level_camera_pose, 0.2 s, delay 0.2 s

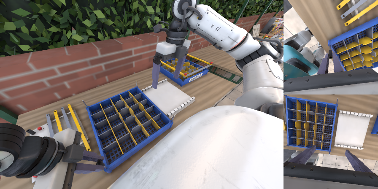R 116 265 367, 0 100 -1, 83 1 55, 128. L -148 405 68, 33 94 9, -26 0 97, 17. Base. Head -38 44. Camera 560, 0 70 72, 100 0 0
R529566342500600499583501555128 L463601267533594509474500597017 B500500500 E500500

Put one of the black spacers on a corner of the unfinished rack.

L463604267533594509474500597000
